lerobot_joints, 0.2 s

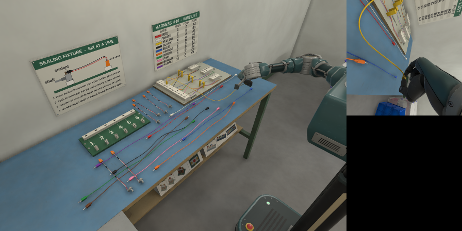R joints 71 45 -81 109 29 -112 56, 538 -247 915, -16 -59 -79, 96 -27 0, 0, tips 18 36 106, 18 57 108, 6 44 64, -10 41 57, -22 41 52. Torso joints 660. Base. Camera 27 816 1608, 56 -51 -65, -68 -74 -1
{"j1.pos": 71.2, "j2.pos": 44.7, "j3.pos": -80.7, "j4.pos": 109.4, "j5.pos": 28.5, "j6.pos": -112.0, "j7.pos": 56.5, "grip.pos": 0, "thumb_x.pos": 17.7, "thumb_y.pos": 36.0, "thumb_z.pos": 105.7, "index_x.pos": 18.4, "index_y.pos": 56.7, "index_z.pos": 108.3, "middle_x.pos": 6.5, "middle_y.pos": 43.5, "middle_z.pos": 64.2, "ring_x.pos": -9.6, "ring_y.pos": 41.4, "ring_z.pos": 57.0, "little_x.pos": -21.5, "little_y.pos": 41.1, "little_z.pos": 52.0, "t1.pos": 660.3, "forward.pos": 0.0, "left.pos": 0.0, "turn_left.pos": 0.0}

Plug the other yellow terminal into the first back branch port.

{"j1.pos": 76.5, "j2.pos": 44.4, "j3.pos": -73.3, "j4.pos": 108.3, "j5.pos": 36.2, "j6.pos": -114.0, "j7.pos": 55.5, "grip.pos": 0, "thumb_x.pos": 18.6, "thumb_y.pos": 45.6, "thumb_z.pos": 100.1, "index_x.pos": 20.5, "index_y.pos": 46.1, "index_z.pos": 101.7, "middle_x.pos": 6.4, "middle_y.pos": 43.5, "middle_z.pos": 64.0, "ring_x.pos": -10.1, "ring_y.pos": 41.9, "ring_z.pos": 55.8, "little_x.pos": -21.3, "little_y.pos": 41.4, "little_z.pos": 50.9, "t1.pos": 660.6, "forward.pos": 0.2, "left.pos": -0.2, "turn_left.pos": 0.0}
